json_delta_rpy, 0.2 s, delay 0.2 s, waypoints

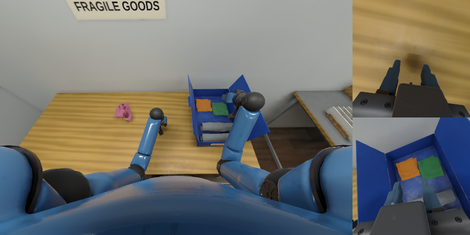R 546 -299 322, 71 1 -71, -12 -98 -13, 40. L 513 103 73, 25 0 -97, 0 -100 0, 44. Base. Head 0 58. Camera 99 -8 830, 53 0 -85, 0 -100 -1

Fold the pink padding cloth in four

{"right": {"position": {"x": 0.2, "y": 5.5, "z": 1.5}, "rotation": {"roll": -0.2, "pitch": 0.1, "yaw": -0.1}}, "left": {"position": {"x": 0.3, "y": 3.8, "z": -0.7}, "rotation": {"roll": -0.3, "pitch": 0.0, "yaw": 0.0}}, "base": {"forward": 6.7, "left": 77.0, "turn_left": 0.0}}
